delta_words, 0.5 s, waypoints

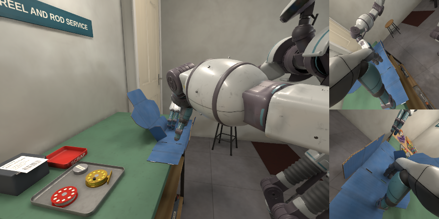R 53 368 997, -16 99 2, -26 -2 -97, 89, tips 19 2 153, 29 112 154, 6 111 154. L 64 267 650, -20 98 6, -26 0 -97, 119, tips 21 21 148, 30 -137 149, 6 -137 151. Base. Camera 1211, 0 27 96, 100 1 0

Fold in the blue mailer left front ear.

R left 1 down 21 away 2 tipaway 0 close 2t502503500i501500501m500500500 L right 70 down 40 near 50 tipnear 3 tipright 11t500500500m500500500 B500500500
